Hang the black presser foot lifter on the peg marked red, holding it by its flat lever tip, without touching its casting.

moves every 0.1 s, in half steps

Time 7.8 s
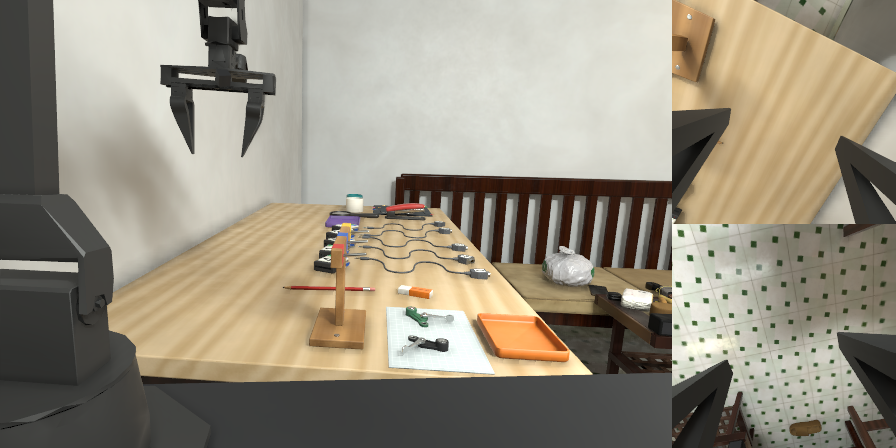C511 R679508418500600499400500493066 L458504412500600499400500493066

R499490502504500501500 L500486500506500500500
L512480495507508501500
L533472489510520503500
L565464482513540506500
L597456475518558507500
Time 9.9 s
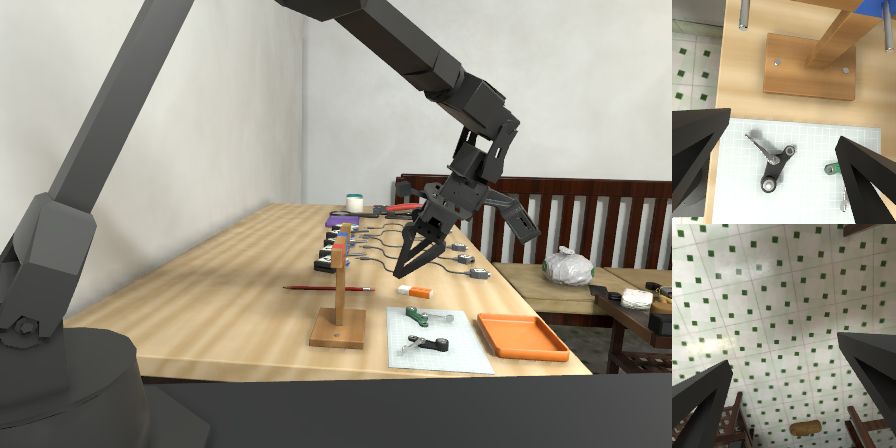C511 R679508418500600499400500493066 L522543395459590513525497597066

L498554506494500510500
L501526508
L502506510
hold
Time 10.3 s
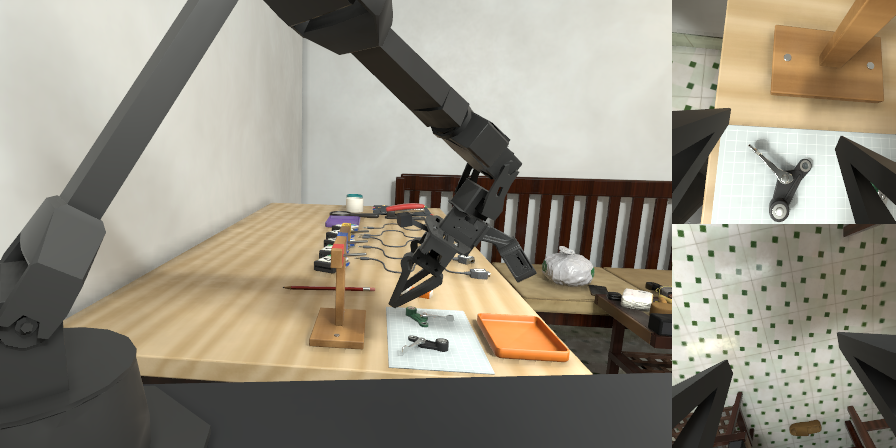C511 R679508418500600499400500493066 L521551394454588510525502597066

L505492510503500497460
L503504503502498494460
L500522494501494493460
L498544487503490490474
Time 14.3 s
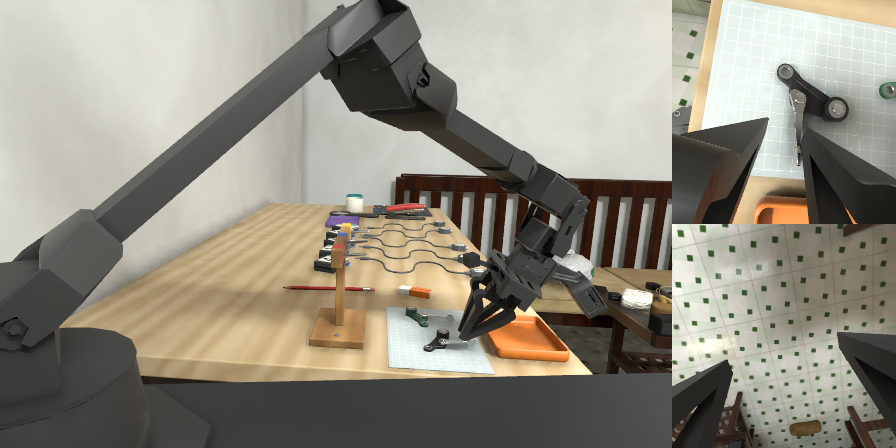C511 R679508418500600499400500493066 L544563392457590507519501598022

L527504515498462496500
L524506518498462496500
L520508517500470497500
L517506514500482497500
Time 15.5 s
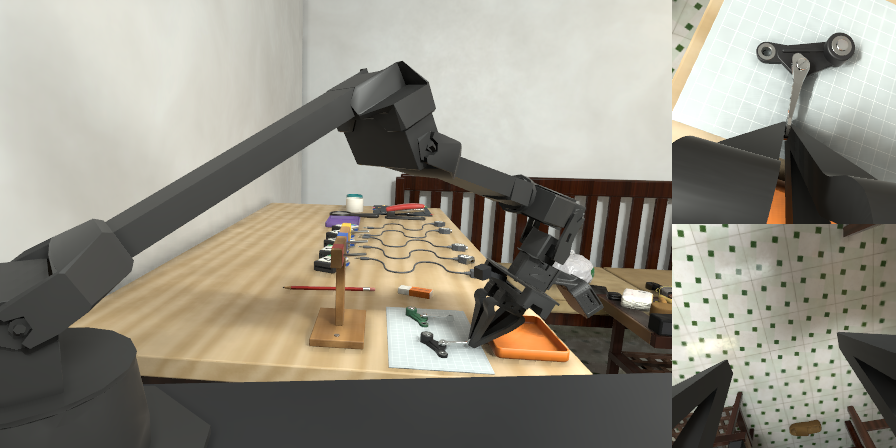C511 R679508418500600499400500493066 L548567395457590496496503600001

hold
hold
L503452505507496495500
L500420503515490494500
L493394499527470496500
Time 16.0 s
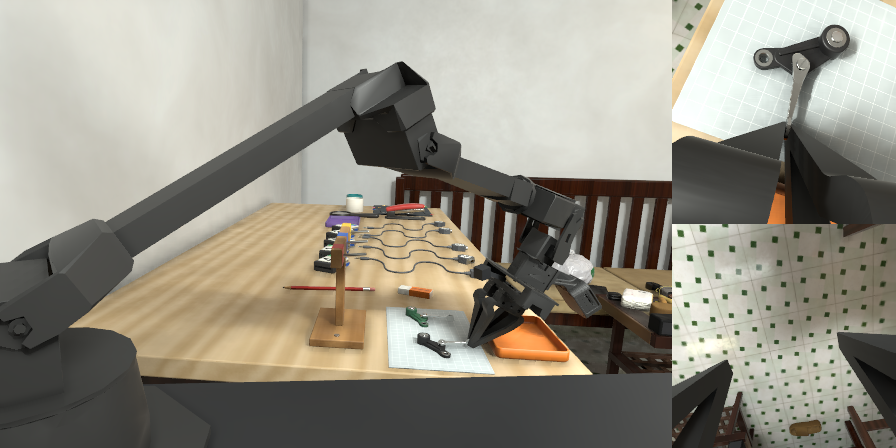C511 R679508418500600499400500493066 L548567395457590496495502600001

L493372496541450498500
L490368494552430500500
L483376489560420501500
L479384488564414502500
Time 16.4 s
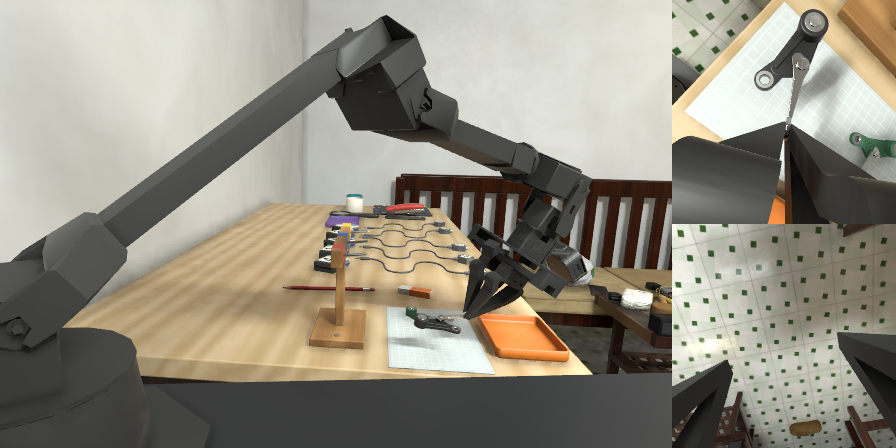C511 R679508418500600499400500493066 L544555393453588501462479590001

L476390485566414503500
L474394484567414501500
L473398482570414501500
L472402484571414500500
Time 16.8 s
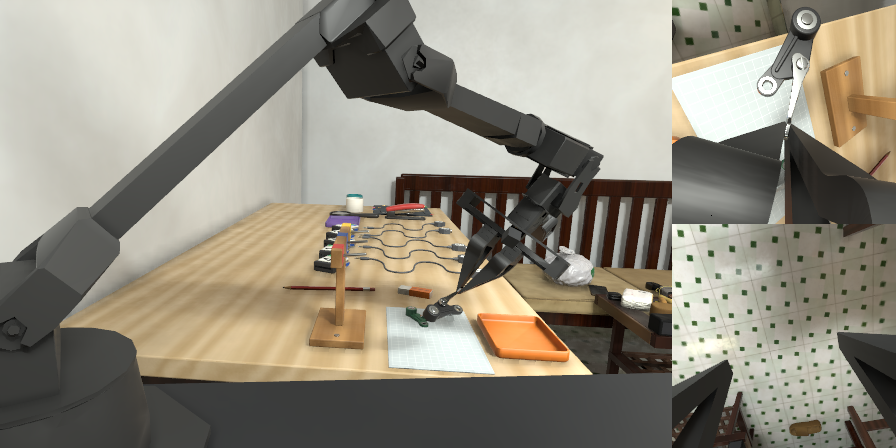C511 R679508418500600499400500493066 L540546391446584507429451550001

L472406484571416500500
L470410485574418499500
L469412484574418499500
L468414486577420499500
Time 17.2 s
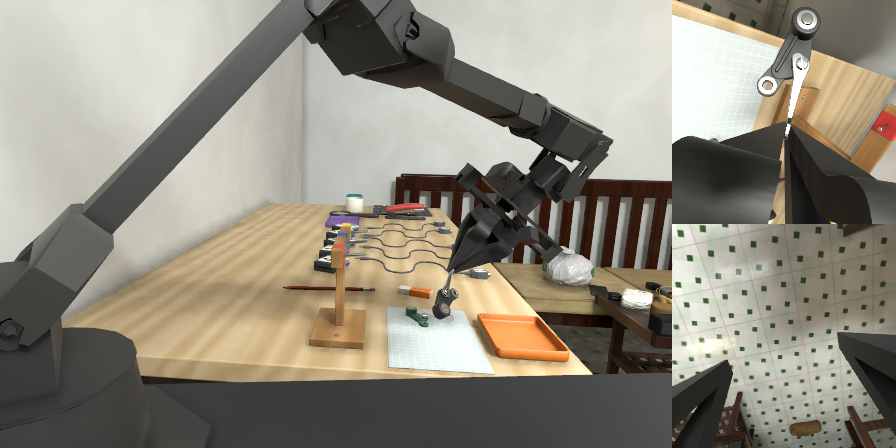C511 R679508418500600499400500493066 L535539388439579510421439499001

L466416484578422498500
L463418485581424497500
L463422485581424497500
L462424486583426497500
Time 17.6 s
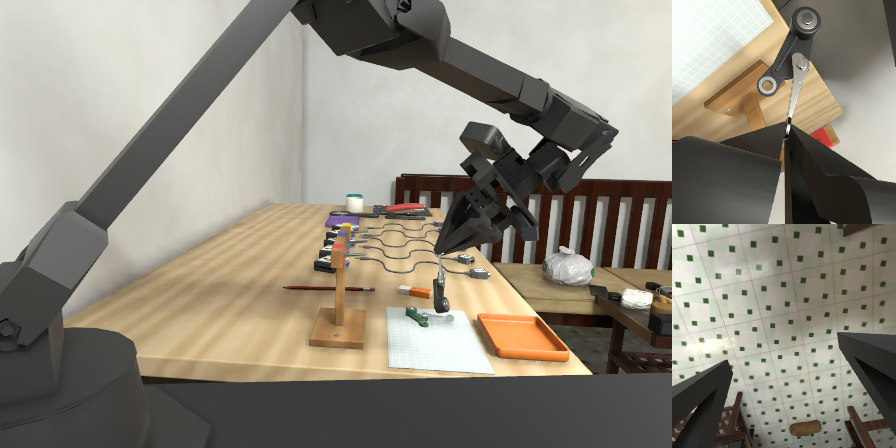C511 R679508418500600499400500493066 L529531386431571513439453437001

L461430488582428499500
L461434488579434499500
L461440491574440499500
L463446495565450500500
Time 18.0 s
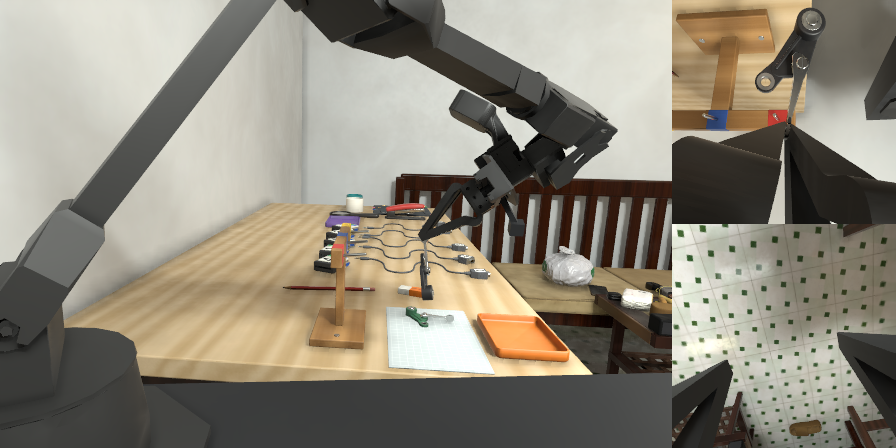C511 R679508418500600499400500493066 L524527384423563514471486405001

L466452497555458500500
L470458501544468498500
L476462503534474497500
L482464503524484497500
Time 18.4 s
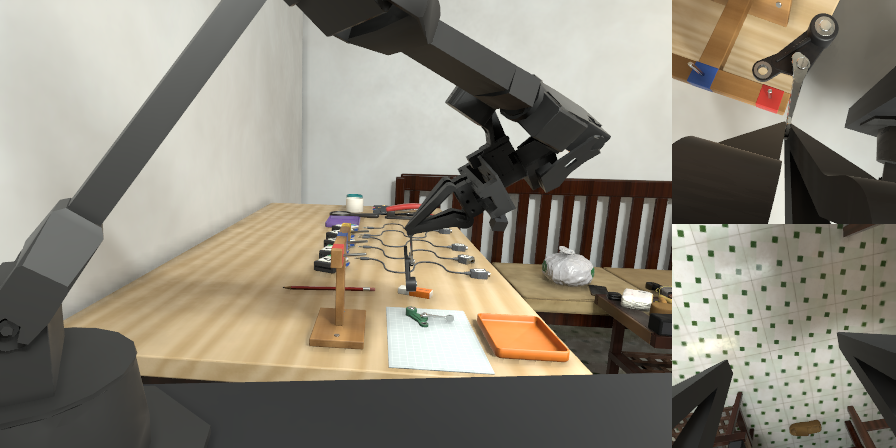C511 R679508418500600499400500493066 L519525383419557513490509401001

hold
hold
hold
hold
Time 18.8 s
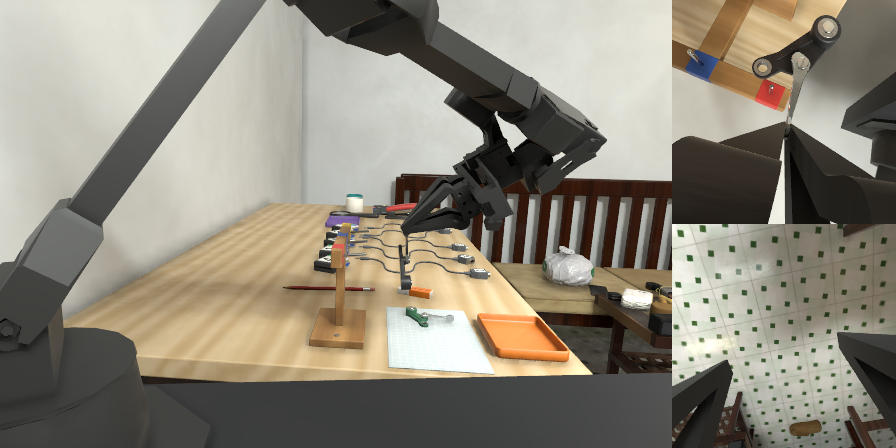C511 R679508418500600499400500493066 L518525384418556513493513401001

hold
L488468498502500491500
L483472496498502490500
L473474495495504488500
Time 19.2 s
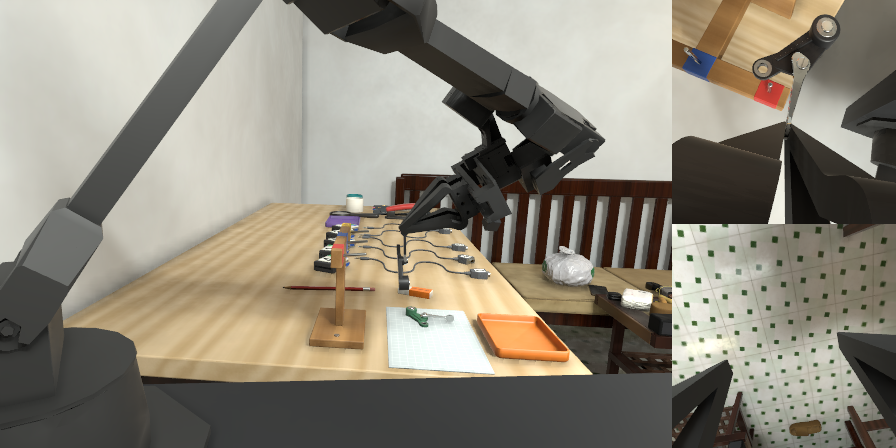C511 R679508418500600499400500493066 L518525383418556512493512401001

L469476497496506486500
L466476500
L467476501500504487500
L473474501
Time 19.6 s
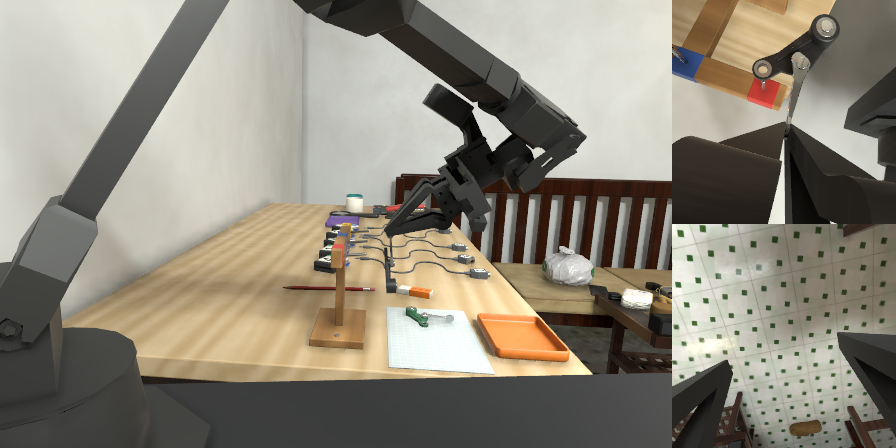C511 R679508418500600499400500493066 L514526383420558512491509401001

L479474500502502488500
hold
hold
hold
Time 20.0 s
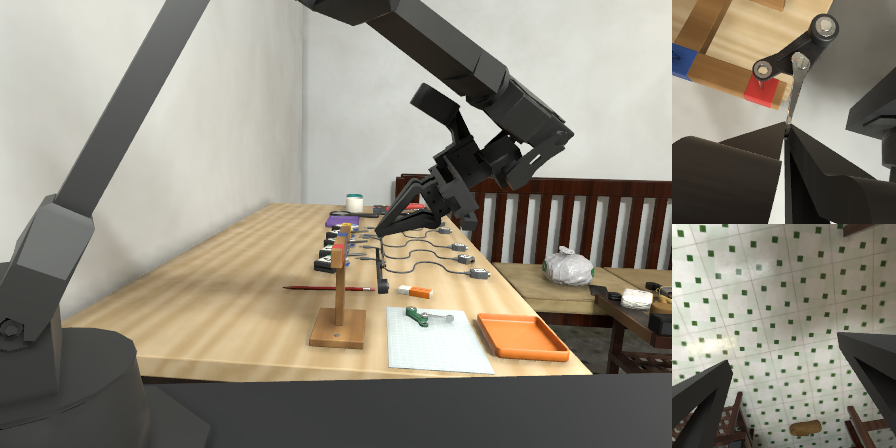C511 R679508418500600499400500493066 L511526382421560512490507401001

hold
L492472506504498493500
L488474511504496493500
L483474511504494493500
L482476509504494495500
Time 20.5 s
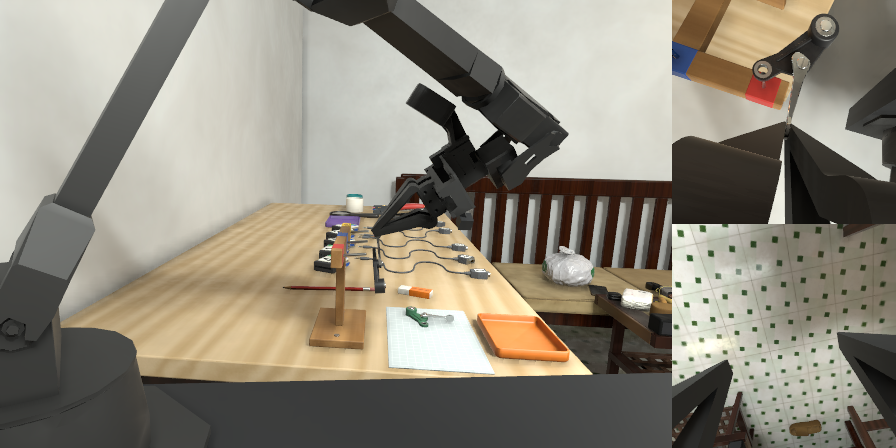C511 R679508418500600499400500493066 L510526383421560512491507401001

L483486504501496498500
L485496503500498500500
L487498502500498503500
L489496504
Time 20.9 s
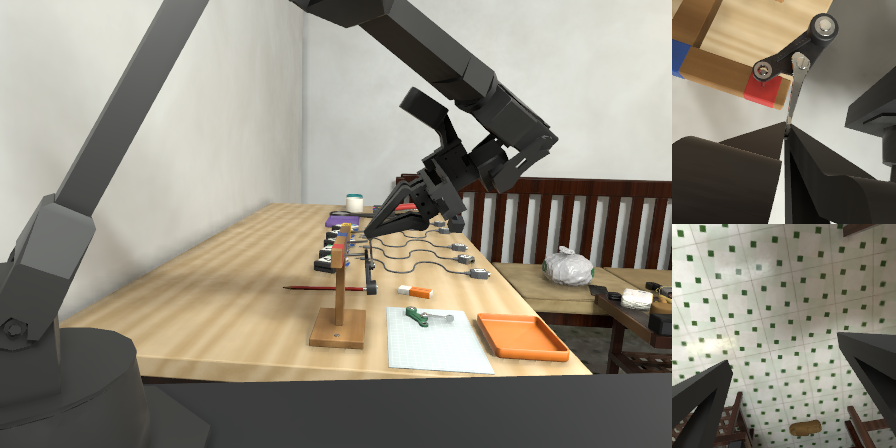C511 R679508418500600499400500493066 L507527384420559509493506400001

L492494504500498500500
hold
hold
hold
